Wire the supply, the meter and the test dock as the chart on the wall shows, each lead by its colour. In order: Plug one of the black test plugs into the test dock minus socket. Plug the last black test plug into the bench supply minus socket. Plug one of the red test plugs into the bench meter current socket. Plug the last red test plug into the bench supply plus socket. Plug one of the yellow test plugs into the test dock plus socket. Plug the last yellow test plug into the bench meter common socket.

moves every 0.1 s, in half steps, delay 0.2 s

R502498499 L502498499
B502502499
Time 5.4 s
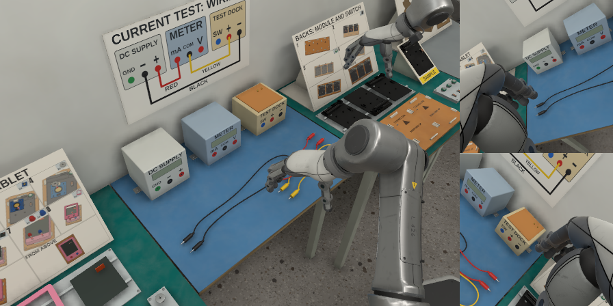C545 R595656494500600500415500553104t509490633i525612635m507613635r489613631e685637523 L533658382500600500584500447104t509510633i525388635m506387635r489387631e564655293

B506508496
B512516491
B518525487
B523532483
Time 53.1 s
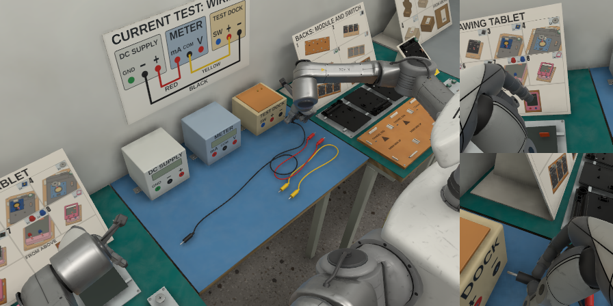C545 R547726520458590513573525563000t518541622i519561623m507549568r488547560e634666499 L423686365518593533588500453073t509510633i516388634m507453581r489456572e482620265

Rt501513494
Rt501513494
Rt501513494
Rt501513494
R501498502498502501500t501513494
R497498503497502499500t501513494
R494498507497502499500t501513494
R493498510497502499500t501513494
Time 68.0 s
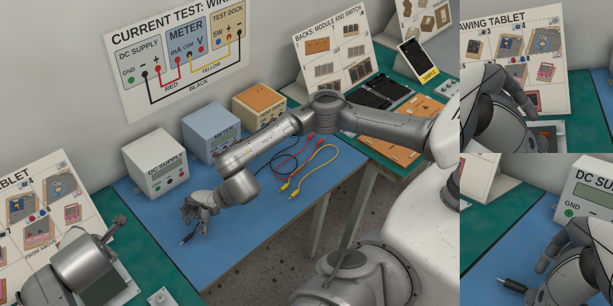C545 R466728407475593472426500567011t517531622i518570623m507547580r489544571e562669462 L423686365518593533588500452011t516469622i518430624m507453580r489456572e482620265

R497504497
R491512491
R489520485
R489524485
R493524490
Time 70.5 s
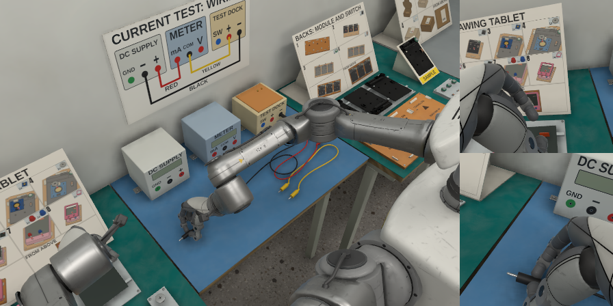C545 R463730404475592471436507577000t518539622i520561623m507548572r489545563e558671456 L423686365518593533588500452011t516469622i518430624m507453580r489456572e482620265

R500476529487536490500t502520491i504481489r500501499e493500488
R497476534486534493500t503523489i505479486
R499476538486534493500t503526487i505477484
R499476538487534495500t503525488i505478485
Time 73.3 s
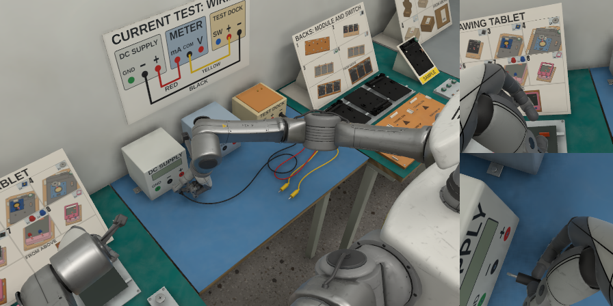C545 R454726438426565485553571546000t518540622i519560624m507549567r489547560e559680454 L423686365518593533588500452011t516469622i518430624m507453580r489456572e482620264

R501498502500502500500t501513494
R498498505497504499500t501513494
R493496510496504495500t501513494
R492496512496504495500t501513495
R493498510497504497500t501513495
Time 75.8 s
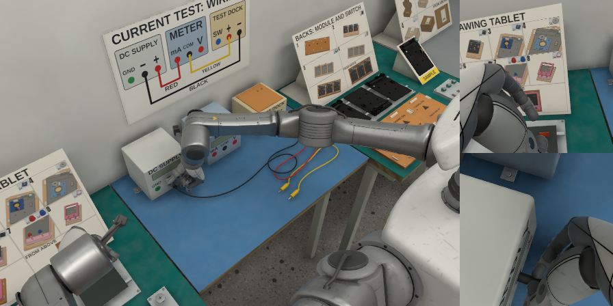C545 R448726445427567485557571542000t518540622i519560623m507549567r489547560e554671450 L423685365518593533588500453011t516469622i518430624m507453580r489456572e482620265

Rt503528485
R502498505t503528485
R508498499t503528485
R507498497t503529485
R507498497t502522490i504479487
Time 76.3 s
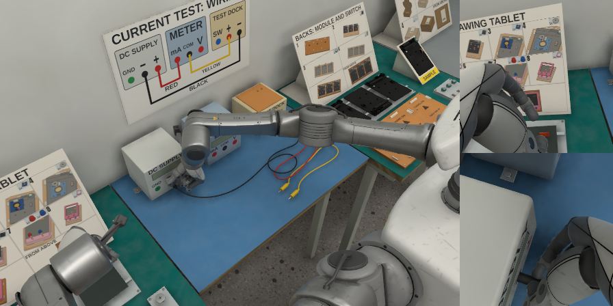C545 R448726445427567486557571542000t518540622i519560623m507549567r489547560e554671450 L423686365518593533588500452011t516469622i518430624m507453580r489456572e482620265

Rt501508497i502492496
R504498498t500500499i499500500
Rt500499500i499501500
R502496499i499501500
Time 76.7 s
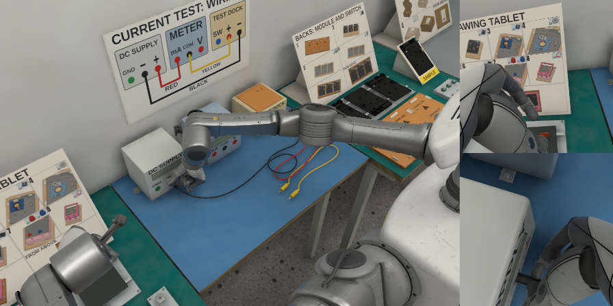C545 R448727444427567486557570542000t518539623i520560623m507549567r489547560e555671451 L423686365518593533588500452011t516469622i518430624m507453580r489456572e482620265

Rt500499500i500501500
Rt500497499i500503499
Rt499494499i499507499m500499504r500498503
Rt499495500i499507500m500499506r500499505
Rt499498500i499504500m500499506r500499506
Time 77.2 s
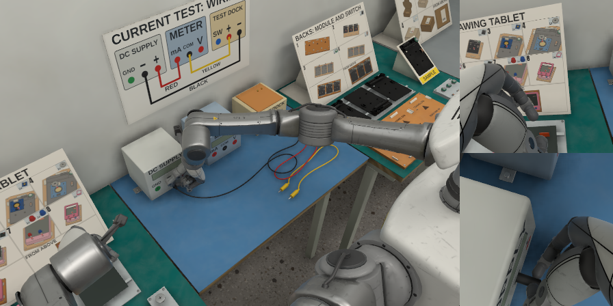C545 R448726444427567486557570542004t517536622i519563623m507549567r489547560e554671451 L423686365518593533588500452011t516469622i518430624m507453580r489456572e482620264

Rm499500507r500499506
Rt500499500i500501500m499500506r500499505
R507494501m500499505r500498504
R513490501m500500502 L504498500
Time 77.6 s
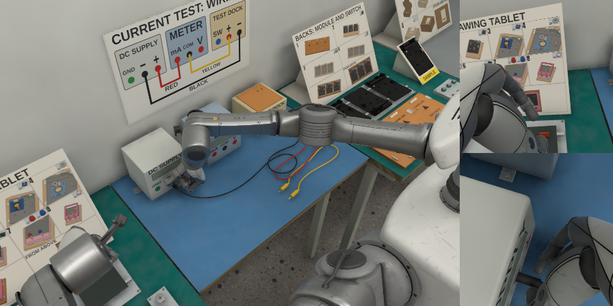C545 R448726444427567486557571542009t517533622i518569623m507548574r489546567e554671451 L423686365518593533588500453011t516469622i518430624m507453580r489456572e482620264

R522482495500498500500m500500502r500499502 L512498508
R532474488502494499500 L522500516499502503500
R542464477505490496500 L541506532
R552458468506486493500m500500501 L559510549500502500500
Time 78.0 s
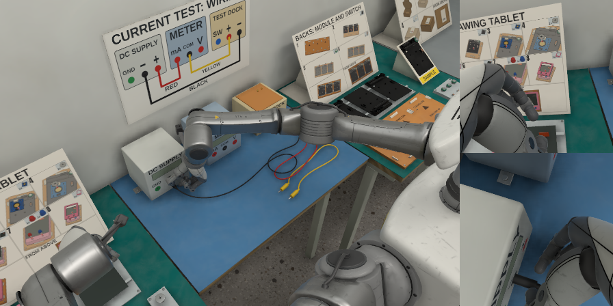C545 R451724444427567485557570543011t517532622i518570623m507547579r489544571e557671455 L424686366518593533588500452011t516469622i518430624m507453580r489456572e482620265

R562458473507482490500 L573514562500504500500
R572462490507480490500 L581514569500504500500
R579468515509480491500 L585516574500504500500
R587474538509480491500 L586516576500504500500
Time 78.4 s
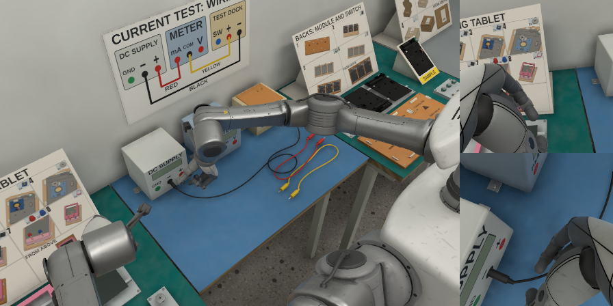C545 R461717439432571482555566551011t517532622i518570623m507547580r489544571e561669461 L434688375518593533587500451011t516469622i518430624m507453580r489456572e479622267

R591478552509480491500e568494566 L585516574500504500500
R593480557510480493500e571494563 L585516574500504500500
R593480557510480493500e574490559 L585516574498504501500
R593480557510480493500 L585516574498504501500e446536585
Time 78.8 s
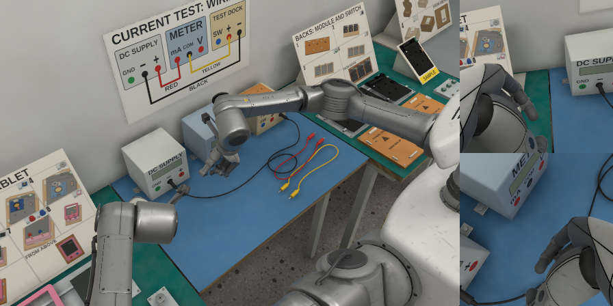C545 R478712445438575478550560562011t517532622i518570623m507547580r489544571e573666475 L451692391519593532586500448011t516469622i518430624m507453580r489456572e470627276

R594480559509482491500 L584518572500504500500
R594480559511482491500 L584516572500504500500
R593480557512480493500 L586516571500504500500
R593480557510480493500 L587516573500504500500
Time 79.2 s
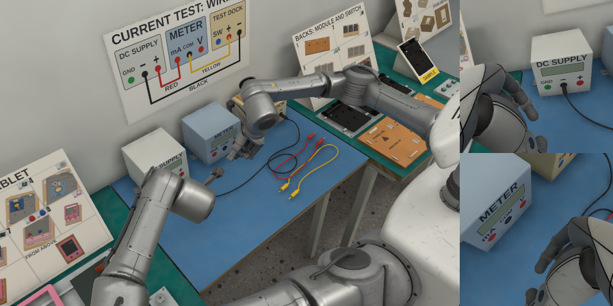C545 R497708457444579476543553573011t517532622i518570623m507547580r489544571e590663487 L468696406520593532584500446011t516469622i518430624m507453580r489456572e459635293

R594480559510480493500 L587518573500504500500
R593480557510480493500 L585518574499504503500e485536634
R593480557510482493500 L584518572499504503500e496528635
R593480557510482493500 L584516572501504502500e507534635
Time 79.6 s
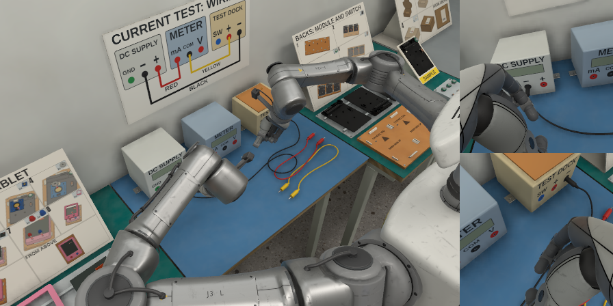C545 R519704471452584475533544584011t517532622i518570623m507547580r489544571e615656497 L488700424522593531582500443011t516469622i518430624m507453580r489456572e451645324

R593480557510480493500 L584516572500504500500e515538629
R592478556511480495500 L586516571500504500500e523532627
R594480555512482497500 L586518571500504500500
R594482555511482500500 L584518572501504502500
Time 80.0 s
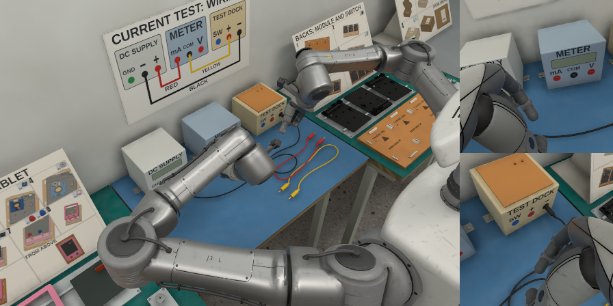C545 R536701482458587476524537590011t517532622i518570623m507547580r489544571e631652500 L503704437522593530581500441011t516469622i518430624m507453580r489456572e453650344

R592480556512482501500 L584516572503504501500
R592480556512482501500 L583516570502504499500
R594480555512480501500 L581518569500504500500
R593482553512480501500 L581518569500504500500
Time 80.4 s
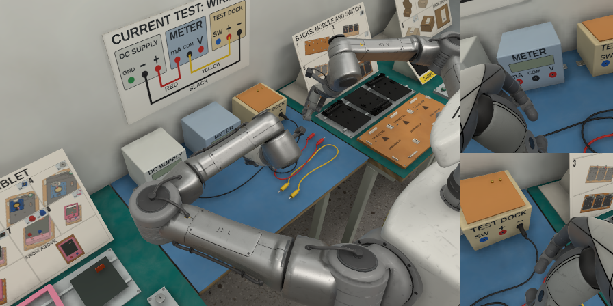C545 R555698494461589478512529595011t517532622i518570623m507547580r489544571e657647497 L520708453522593529579500439011t516469622i518430624m507453580r489456572e461656370

R591482554512482501500 L582516571502504499500
R591480554512482503500 L581516569503504501500
R591480554512482503500 L581518569502504499500
R593480553510482502500 L581516569502504499500
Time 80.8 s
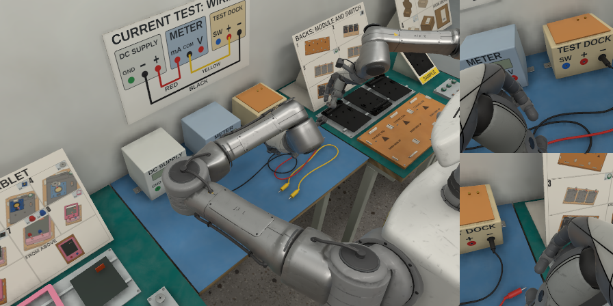C545 R575694506463591480498520598011t517532622i518570623m507547580r489544571e681640488 L538712469523593528577500437011t516469622i518430624m507453580r489456572e474659389

R591480552510482502500 L579516570502504499500e582522562
R591480554512480503500 L576520567502504499500
R591482554512480503500 L565526559504504498500
R591482552512482503500 L555530550504504500500
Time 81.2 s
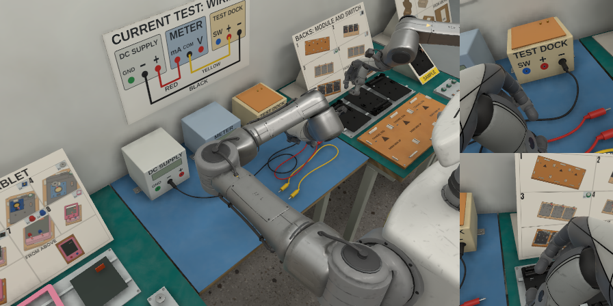C545 R594690518464592482484513598011t517532622i518570623m507547580r489544571e698630473 L555716484524593527576500434011t516469622i518430624m507453580r489456572e490662404

R582482547510484502500 L537536534503504501500
R571484541510486502500 L523536523502504499500
R550488528507490501500 L509528511
R531492517505494502500 L502518505
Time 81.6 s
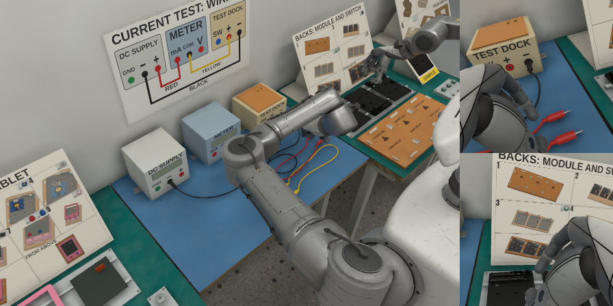C545 R613687530465592485471504596011t517532622i518570623m507547580r489544571e706621462 L567723495524593527574500432011t516469622i518430624m507453580r489456572e504666412

R513496505 L498508501
L499500498
hold
hold
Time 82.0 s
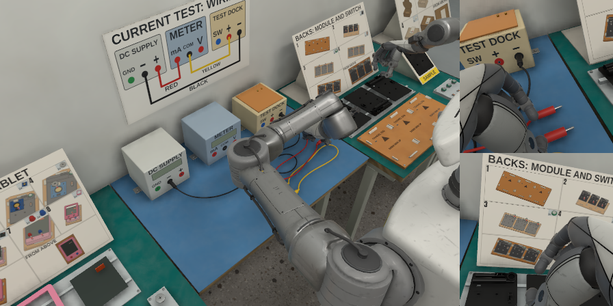C545 R620685535464592487466500594011t517532622i518570623m507547580r489544571e707619458 L569728497525593527573500432011t516469622i518430624m507453580r489456572e506669413

hold
hold
R498498495 L496498495
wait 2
R498496496
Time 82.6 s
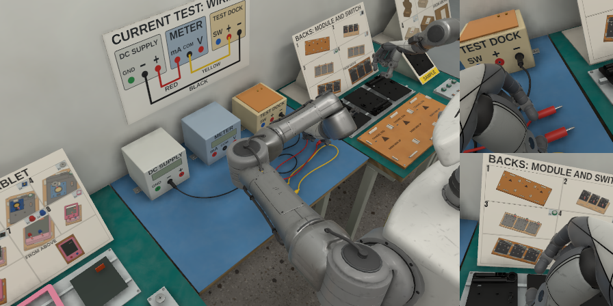C545 R620686534464592487466500594011t517532622i518570623m507547580r489544571e707619458 L568727497525593527573500432011t516469622i518430624m507453580r489456572e506669413

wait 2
L504504500
L509510505
L512518508
L513524510
